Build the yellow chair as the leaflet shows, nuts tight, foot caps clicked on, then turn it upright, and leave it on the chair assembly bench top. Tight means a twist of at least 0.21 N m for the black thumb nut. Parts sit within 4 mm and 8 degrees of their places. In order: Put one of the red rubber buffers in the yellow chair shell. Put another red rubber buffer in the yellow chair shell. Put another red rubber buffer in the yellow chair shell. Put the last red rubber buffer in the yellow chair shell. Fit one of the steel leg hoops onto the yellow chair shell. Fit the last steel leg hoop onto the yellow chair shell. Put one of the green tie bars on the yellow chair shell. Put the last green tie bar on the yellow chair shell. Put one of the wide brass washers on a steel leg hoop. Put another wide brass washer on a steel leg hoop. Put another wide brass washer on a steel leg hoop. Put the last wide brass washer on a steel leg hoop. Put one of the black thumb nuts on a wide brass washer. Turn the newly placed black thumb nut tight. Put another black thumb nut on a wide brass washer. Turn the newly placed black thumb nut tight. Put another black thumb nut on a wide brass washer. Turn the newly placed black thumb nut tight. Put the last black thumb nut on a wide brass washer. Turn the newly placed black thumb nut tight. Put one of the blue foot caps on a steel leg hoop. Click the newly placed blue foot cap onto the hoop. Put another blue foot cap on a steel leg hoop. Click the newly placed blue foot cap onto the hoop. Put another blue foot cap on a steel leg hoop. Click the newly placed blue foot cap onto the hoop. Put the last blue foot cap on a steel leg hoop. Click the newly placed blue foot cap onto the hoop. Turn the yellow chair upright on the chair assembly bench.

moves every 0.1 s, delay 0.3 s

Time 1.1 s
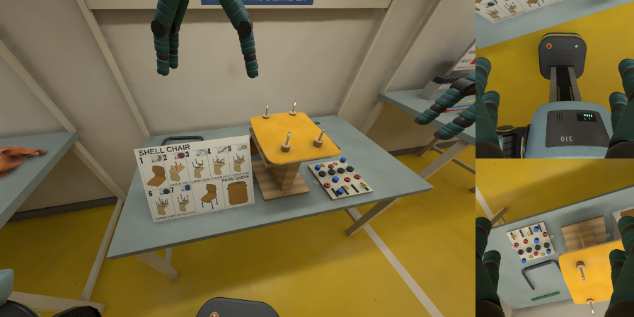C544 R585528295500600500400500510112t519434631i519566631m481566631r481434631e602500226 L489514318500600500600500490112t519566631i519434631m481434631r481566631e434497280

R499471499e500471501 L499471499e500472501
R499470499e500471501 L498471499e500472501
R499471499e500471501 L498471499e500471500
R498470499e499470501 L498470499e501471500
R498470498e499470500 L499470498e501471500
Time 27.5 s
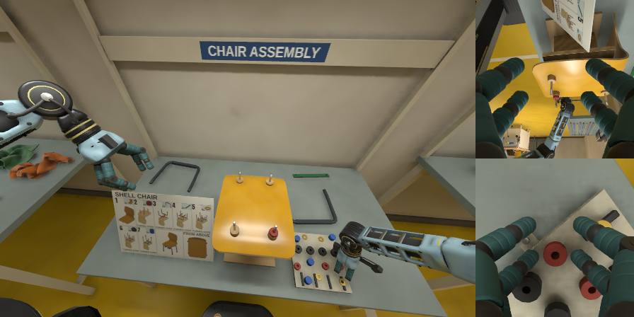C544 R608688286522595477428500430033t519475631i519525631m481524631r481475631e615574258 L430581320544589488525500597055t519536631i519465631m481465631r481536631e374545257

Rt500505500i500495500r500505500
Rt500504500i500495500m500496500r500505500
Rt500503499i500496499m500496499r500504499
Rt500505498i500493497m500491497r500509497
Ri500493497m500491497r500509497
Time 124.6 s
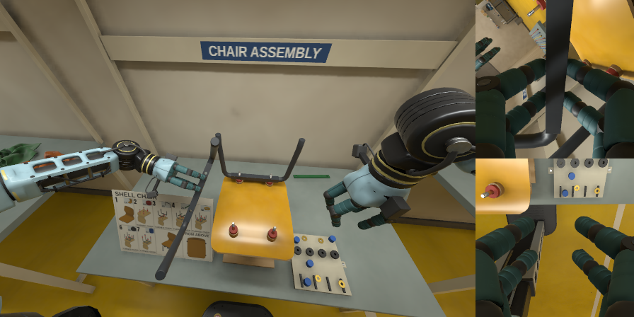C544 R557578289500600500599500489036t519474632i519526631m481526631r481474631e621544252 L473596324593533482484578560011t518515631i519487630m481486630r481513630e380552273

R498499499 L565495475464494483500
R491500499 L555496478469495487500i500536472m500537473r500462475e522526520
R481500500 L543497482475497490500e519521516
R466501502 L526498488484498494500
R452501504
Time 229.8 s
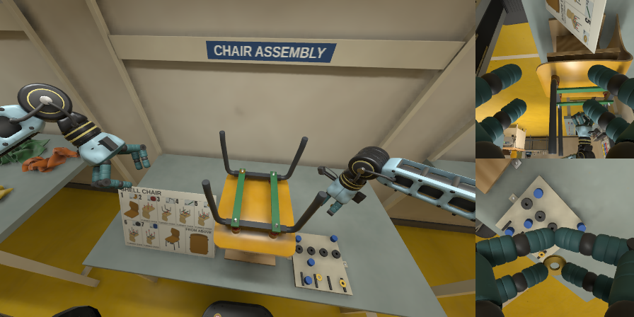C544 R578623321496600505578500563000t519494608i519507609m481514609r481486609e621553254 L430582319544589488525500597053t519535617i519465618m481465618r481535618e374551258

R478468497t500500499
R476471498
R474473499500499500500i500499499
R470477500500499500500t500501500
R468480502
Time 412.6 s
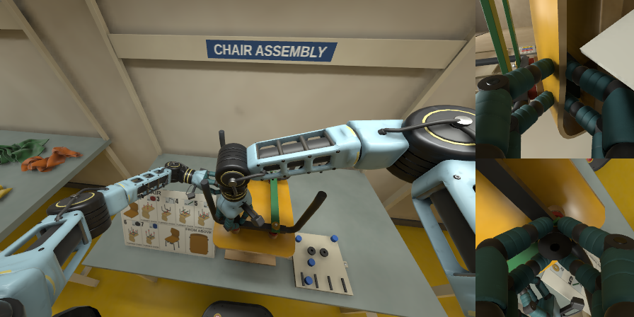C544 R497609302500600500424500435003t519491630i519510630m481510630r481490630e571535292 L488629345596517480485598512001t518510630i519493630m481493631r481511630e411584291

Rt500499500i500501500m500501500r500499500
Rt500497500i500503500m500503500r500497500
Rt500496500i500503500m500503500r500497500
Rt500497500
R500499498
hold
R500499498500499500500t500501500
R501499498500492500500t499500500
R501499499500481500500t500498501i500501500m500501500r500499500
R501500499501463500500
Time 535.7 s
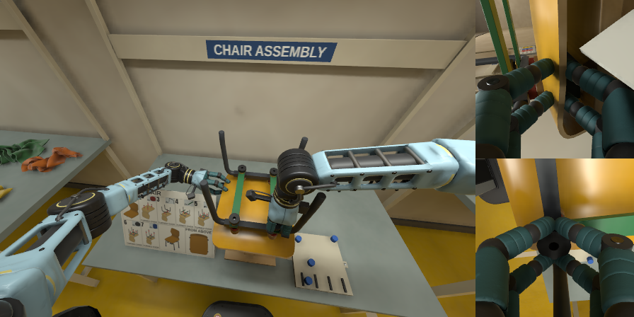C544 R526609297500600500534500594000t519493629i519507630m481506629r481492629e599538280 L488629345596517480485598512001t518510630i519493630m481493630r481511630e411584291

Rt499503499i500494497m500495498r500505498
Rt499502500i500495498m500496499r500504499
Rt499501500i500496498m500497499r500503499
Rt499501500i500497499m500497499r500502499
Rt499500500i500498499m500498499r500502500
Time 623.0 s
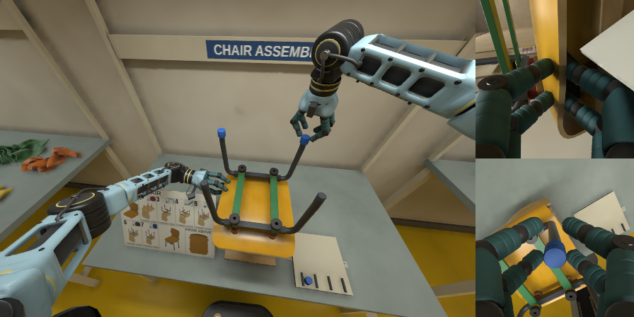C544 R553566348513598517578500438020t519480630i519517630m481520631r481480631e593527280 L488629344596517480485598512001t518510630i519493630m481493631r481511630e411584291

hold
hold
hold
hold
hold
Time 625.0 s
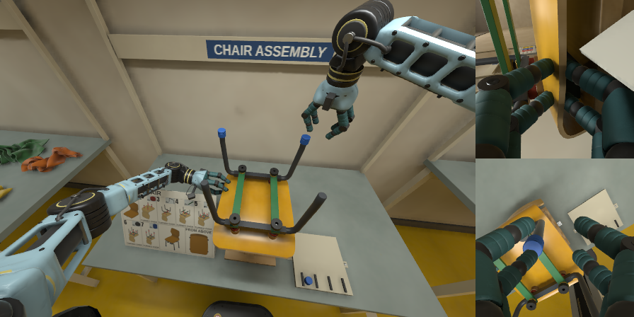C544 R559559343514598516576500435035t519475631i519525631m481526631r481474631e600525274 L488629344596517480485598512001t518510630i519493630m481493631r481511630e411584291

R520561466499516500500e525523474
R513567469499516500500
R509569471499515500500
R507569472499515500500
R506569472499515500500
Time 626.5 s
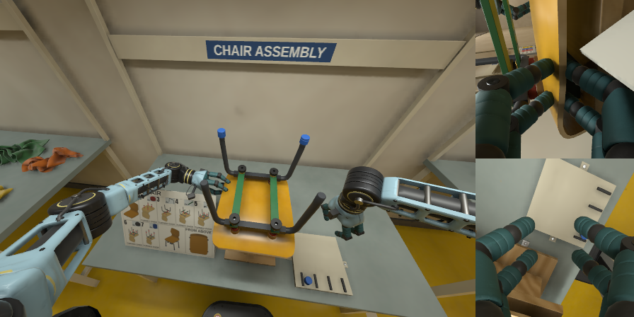C544 R579624304520598505526500404035t519475631i519525631m481525631r481474631e622551250 L488629345596517480485598512001t518510630i519493630m481493631r481511630e411585292

R488560457500508501500
R489562461500508501500
R492565470501507501500
R494564479501506500500
R497556487501505500500
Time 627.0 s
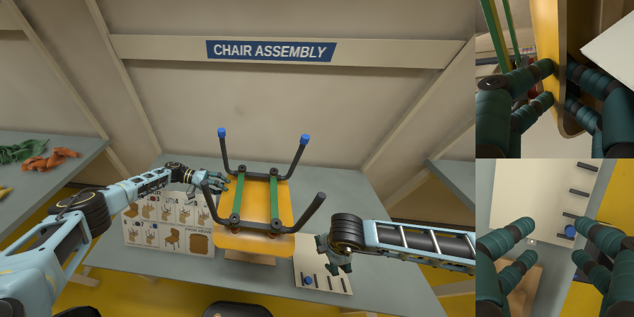C544 R574650285521598502512500401035t519475631i519526631m481525631r481474631e621559251 L488629345596517480485598512001t518510630i519493630m481493631r481511630e411584292

R498544493500504501500
R499527497
R500513498
hold
hold
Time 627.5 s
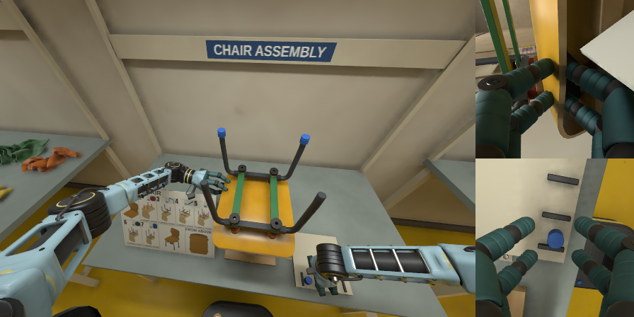C544 R572672277522598501505500400035t519475631i519526631m481525631r481474631e616571258 L488629345596517480485598512001t518510630i519493630m481493631r481511630e411584292

hold
hold
hold
hold
R500499500
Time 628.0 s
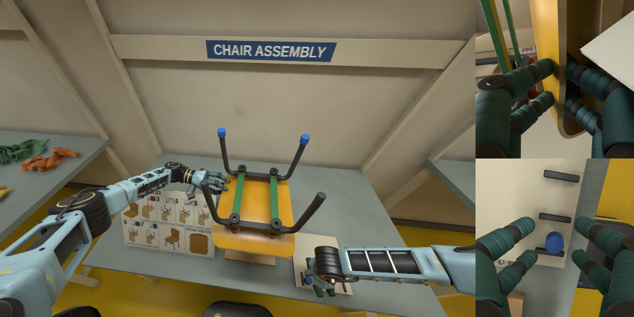C544 R572677277520598500503500400035t519475631i519526631m481525631r481474631e615573258 L488629345596517480485598512001t518510630i519493630m481493631r481511630e411584292

hold
hold
R500500500
hold
hold
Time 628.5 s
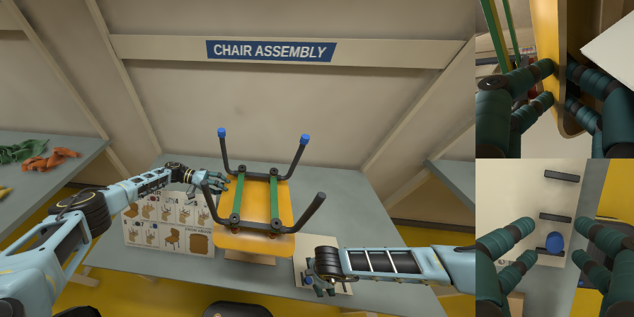C544 R572677277520598500503500400035t519475631i519526631m481525631r481474631e615573258 L488629345596517480485598512001t518510630i519493630m481493631r481511630e411584292

hold
hold
hold
hold
hold
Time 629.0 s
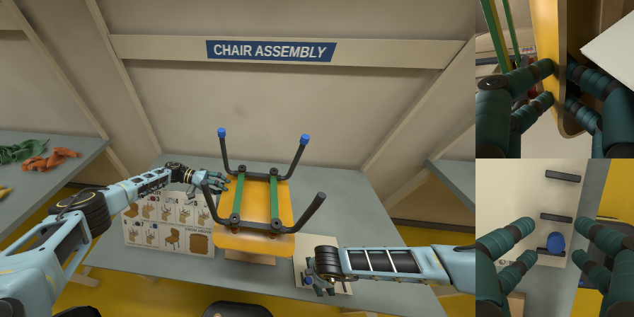C544 R572677277520598500503500400035t519475631i519526631m481525631r481474631e615573259 L488629345596517480485598512001t518510630i519493630m481493631r481511630e411584292

hold
hold
R499507499
R499515499
R499521498
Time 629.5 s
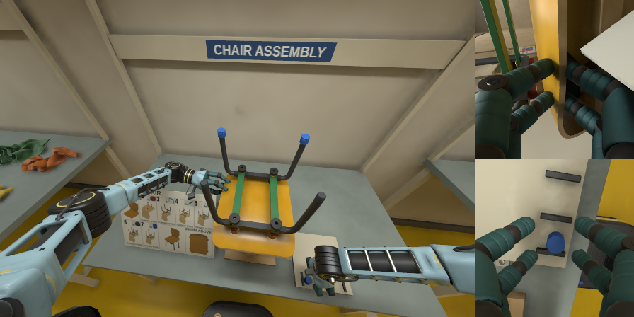C544 R572677277520598500503500400035t519475631i519526631m481525631r481474631e615573259 L488629345596517480485598512001t518510630i519493630m481493631r481511630e411584292

R499522498
R499520498
R499518499
R500512499
hold
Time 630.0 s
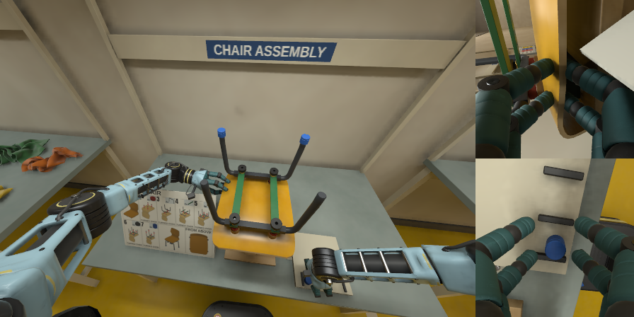C544 R572683277521598500503500400035t519475631i519526631m481525631r481474631e613576260 L488629345596517480485598512001t518510630i519493630m481493631r481511630e411584292

hold
Rt500505500i500495500m500495500r500506500
Rt500502500i500498500m500498500r500502500
Rt500505499i500491498m500491498r500510498
Rt500504500i500496500m500496500r500505500
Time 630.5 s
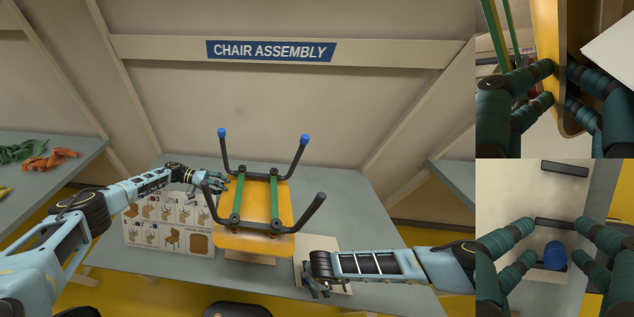C544 R572688277520598500503500400035t519475631i519526631m481525631r481474631e611579261 L488629345596517480485598512001t518510630i519493630m481493631r481511630e411584292

Ri500496501m500496501
Rt500503501i500497501m500502501r500498501
Rt500504500i500496500
Rt500502499i500496498m500494498r500506498
Rt500507497i500487495m500483495r500516495
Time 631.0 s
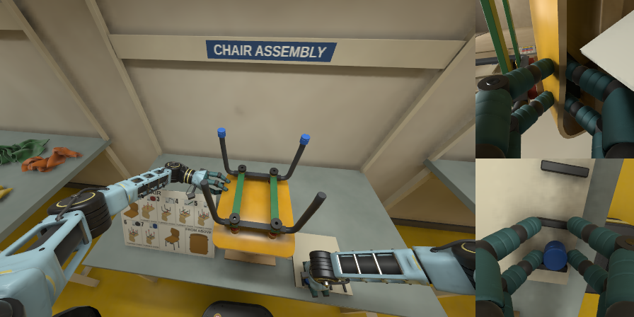C544 R572688277520598500503500400022t519481630i519519631m481520631r481481631e611579261 L488629345596517480485598512001t518510630i519493630m481493631r481511630e411584292

Rt500512495i500481492m500476491r500524491
Rt500512495i500482492m500476490r500524490
Rt500507497i500489495m500477490
Rt500501500i500497499m500482493r500518493
Rt500495503i500507503m500492498r500508498
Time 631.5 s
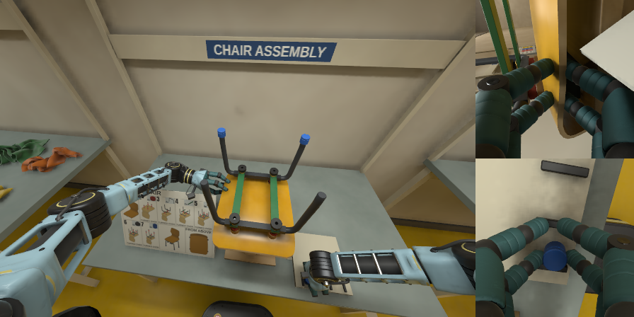C544 R572688277520598500503500400000t519490628i519506627m481517631r481482631e611579261 L488629345596517480485598512001t518510630i519493630m481493631r481511630e411584292

Rt500493503i500510504m500495499r500505499
hold
Rt500501499i500500499m500489496r500511496
Rt500506497i500492496m500484494r500516494
Rt500507497i500489495m500482493r500518493
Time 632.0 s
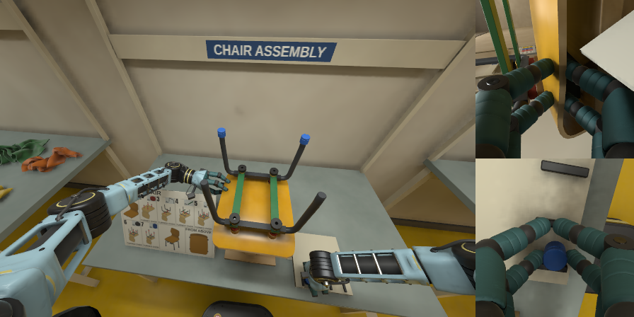C544 R572688277520598500503500400004t519487630i519508628m481518631r481482631e611579261 L488629345596517480485598512001t518510630i519493630m481493631r481511630e411584292

R500494500t500506498i500490496m500480492r500520492
R500484500t500503499i500495498m500481492r500519492
R500471500t500500501i500500501m500486495r500514495
R500458501t500494503i500509504m500495499r500505499
R502448505500499499500t500494502e517472489
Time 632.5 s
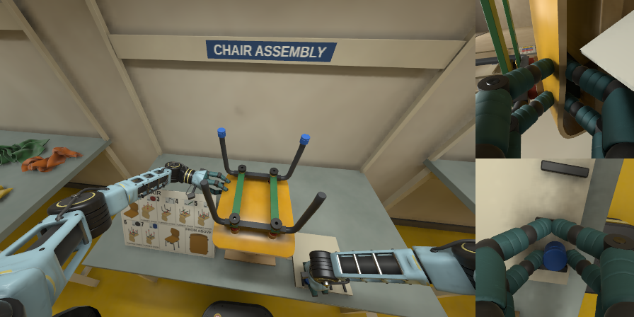C544 R572688277520598500503500400000t519491628i519504626m481518631r481483631e611579261 L488629345596517480485598512001t518510630i519493630m481493631r481511630e411584292

R504439510500498499500t500496502i500509504m500497500r500503500e518468486
R506433515t500498501m500496499r500504499e517466484
R507430519500498500500m500495499r500505499e515467482
R508428522500497500500m500494499r500506499
R508428523i500501500m500493499r500507499
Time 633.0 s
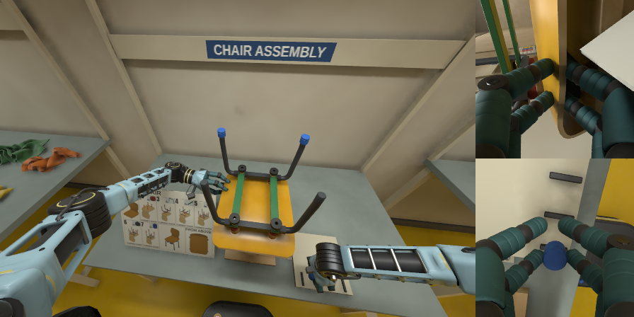C544 R572672279521598501504500400010t519486630i519512630m481519632r481481632e617570257 L488629345596517480485598512001t518510630i519493630m481493631r481511630e411584292

R507427523499497500500m500492498r500507498
R506427522499497499500r500508498
R504426520499497499500m500491497
R501425519500497499500r500509497
R498424516499497500500m500490497
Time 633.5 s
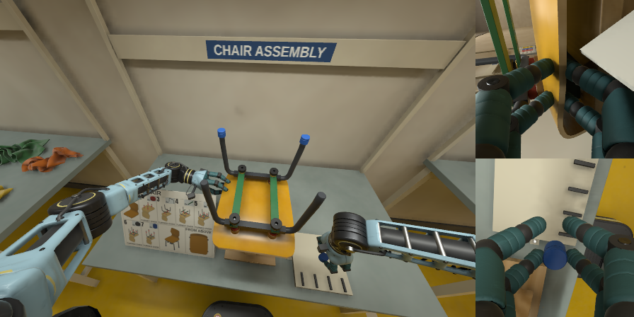C544 R575644288520598502507501400014t519485631i519515631m481518632r481482632e623558248 L488629345596517480485598512001t518510630i519493630m481493631r481511630e411584292

R494424514499497500500r500510497e497476507
R491424511499497500500m500489496r500510496
R488424509500497499500r500511496
R487424508500497499500m500488496
R486424507r500512496 Lt501474484i499531480m499534475r499460465
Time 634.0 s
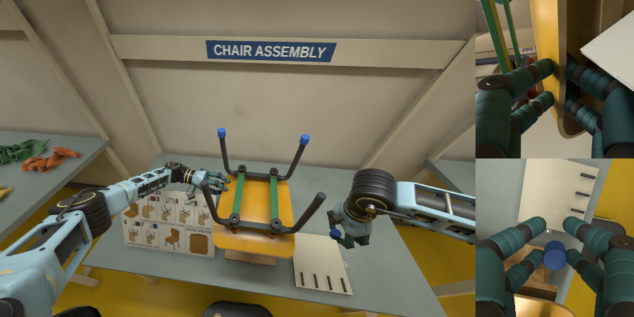C544 R576614295520598503511500401014t519485631i519515631m481518632r481482632e624550246 L488629345596517480485598512001t518510630i519493630m481493631r481511630e411584292

R486424507499497500500m500488496r500513495
R486423507499497500500m500487495
R484426505499497500500e483462517
R480431499500496500500m500486495r500514495e480454511
R477446492500496500500e481453503
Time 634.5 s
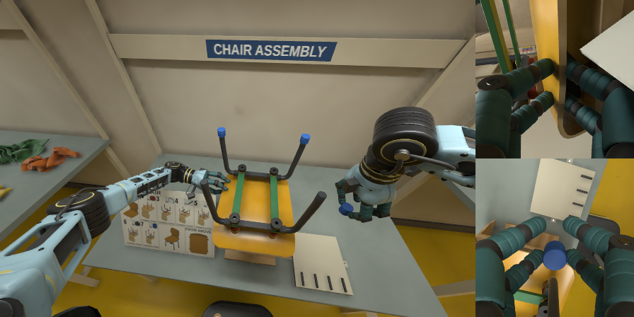C544 R571584299521598504514501401014t519485631i519515631m481518632r481482632e621540251 L488628345596517480485598512001t519510630i519493630m481493630r481511630e410584292

R476468484m500485494r500515494e485464499
R480487482500498500500
Rm500484494r500516494
hold
R498500497r500517494
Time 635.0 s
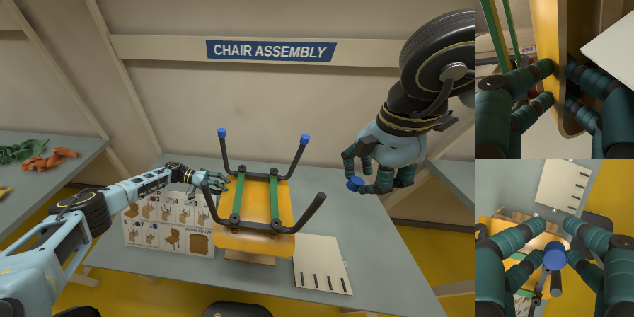C544 R564562300520598504519500402014t519485631i519515631m481518632r481482632e614525255 L488629345596517480485598512001t519510630i519493630m481493630r481511630e411584292

Rm500483494
Rm500483493
Rm500482493r500518493
R500499498
Rr500519493
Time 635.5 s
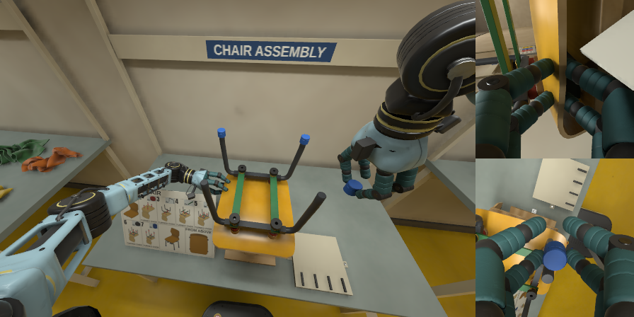C544 R560560296520598504520500402014t519485631i519515631m481518632r481482632e613523255 L488629345596517480485598512001t519510630i519493630m481493630r481511630e411584292

R500499497m500481492
Rr500520492
Rm500480492
hold
Rr500521492
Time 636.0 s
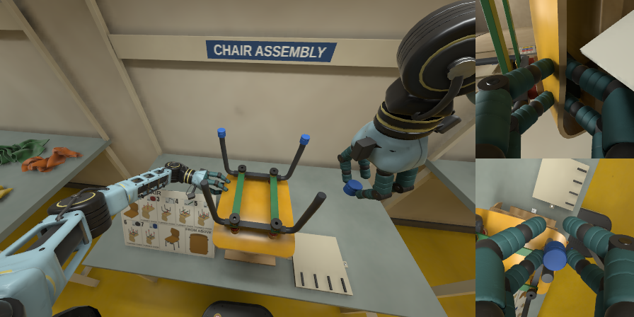C544 R560560296520598504520500402014t519485631i519515631m481517632r481483632e613523255 L488629345596517480485598512001t519510630i519493630m481493630r481511630e411584292

Rm500479491r500521491
Rr500522491
Rm500478491
hold
Rm500478490r500523490
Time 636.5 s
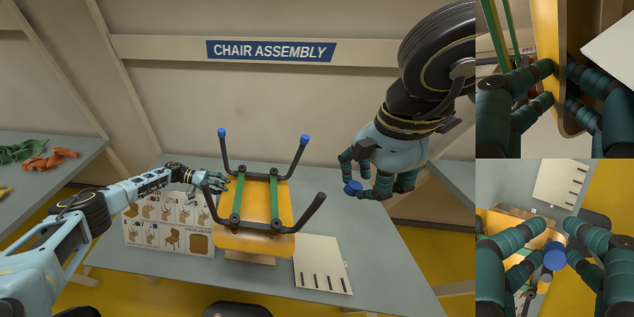C544 R560560296520598504520500402014t519485631i519515631m481517632r481483632e613523255 L488629345596517480485598512001t519510630i519493630m481493630r481511630e411584292

Rm500477490
hold
Rr500524490
Rm500476490
Rm500476489r500525489
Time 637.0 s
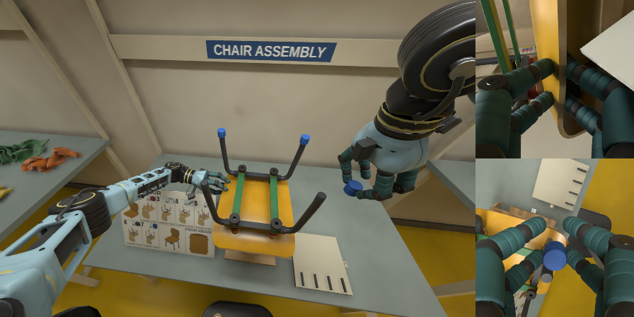C544 R560560296520598504520500402014t519485631i519515631m481517632r481483632e613523255 L488629345596517480485598512001t519510630i519493630m481493630r481511630e411584292

Rm500475489
R497499499
R489500499r500526489
R479501499m500474488
R471502499r500526488
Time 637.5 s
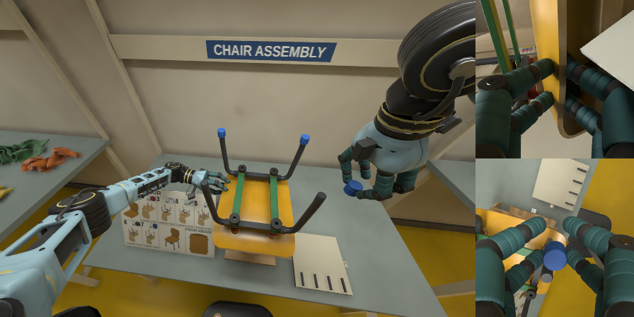C544 R560560296520598504520500402014t519485631i519515631m481517632r481483632e613523255 L488629345596517480485598512001t519510630i519493630m481493630r481511630e411584292

R468502499
R473503499m500473488r500527488
R481504499m500473487r500527487
R490505498
R495505498m500472487r500528487
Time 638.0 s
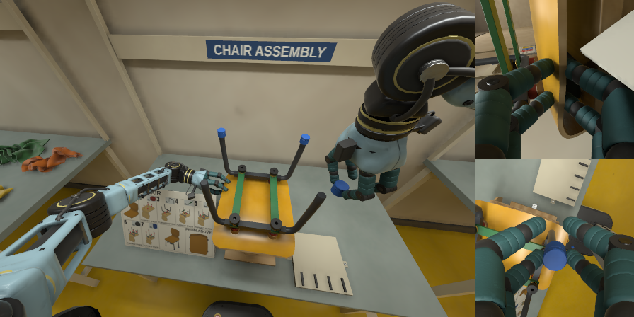C544 R553561296521598504520500402014t519485631i519515631m481517632r481483632e609519259 L488629345596517480485598512001t519510630i519493630m481493630r481511630e411584292

R498506498r500528486
R499506499m500471486
R500507499
R500508499r500529486
R500510498r500529485
